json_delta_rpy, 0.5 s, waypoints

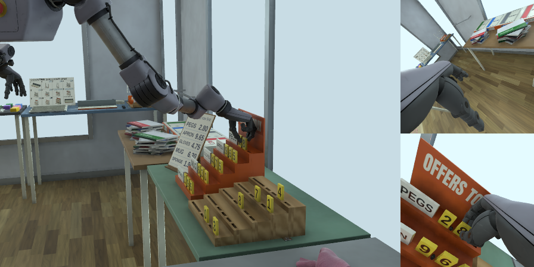R 485 -628 203, 13 -17 -98, 50 -84 21, 16, tips 15 31 124, 22 62 125, 5 62 124, -12 42 59, -28 39 53. L 593 425 346, 0 0 -100, -100 0 0, 96, tips 15 12 123, 26 -105 124, 5 -106 125, -16 -106 122, -40 -102 103. Base. Camera -1168 -868 547, 95 24 -19, 24 -97 -2

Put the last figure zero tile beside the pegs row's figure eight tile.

{"right": {"position": {"x": -29.0, "y": 3.4, "z": 22.5}, "grip": 0.21, "thumb": {"thumb_x": 0.0, "thumb_y": -2.0, "thumb_z": -0.1}, "index": {"index_x": -0.3, "index_y": 1.8, "index_z": 0.0}, "middle": {"middle_x": 0.0, "middle_y": 3.7, "middle_z": 1.0}, "ring": {"ring_x": 0.3, "ring_y": -1.8, "ring_z": 7.4}, "little": {"little_x": 0.1, "little_y": -1.5, "little_z": 6.4}}, "left": {"position": {"x": 0.2, "y": -0.3, "z": 0.0}}, "base": {"forward": 0.2, "left": 0.1, "turn_left": 0.0}}
